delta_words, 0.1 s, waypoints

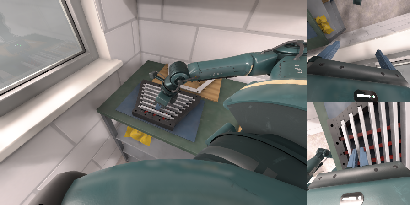R 22 419 366, -28 95 14, 43 -1 90, 9. L -386 160 100, 0 100 0, -82 0 -57, 110. Base. Head -35 47. Camera 472, 0 73 68, 100 0 0

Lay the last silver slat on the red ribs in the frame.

R right 1 tipaway 0 open 10 L right 0 B500500500 E502500
